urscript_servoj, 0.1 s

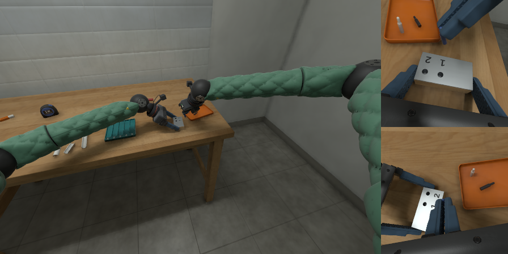R joints 98 41 -105 110 -116 53 52, 829 -67 74, 51 29 -81, 49 -87 0, 4. L joints 70 38 -77 97 -77 50 -40, 814 -11 21, 5 -76 -64, -100 -7 0, 90. Torso joints 550. Camera 149 -10 521, 77 -10 -63, -12 -99 0
servoj([1.7085, 0.7116, -1.8384, 1.9273, -2.0263, 0.9172, 0.8997]) # right
rq_move(246) # right
servoj([1.2180, 0.6657, -1.3431, 1.7007, -1.3416, 0.8661, -0.6897]) # left
rq_move(47) # left
set_torso([0.550])

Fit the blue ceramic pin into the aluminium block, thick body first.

servoj([1.6589, 0.7376, -1.8048, 2.0076, -2.2593, 0.8799, 1.0573]) # right
rq_move(254) # right
servoj([1.2170, 0.6642, -1.3440, 1.6996, -1.3425, 0.8650, -0.6891]) # left
rq_move(70) # left
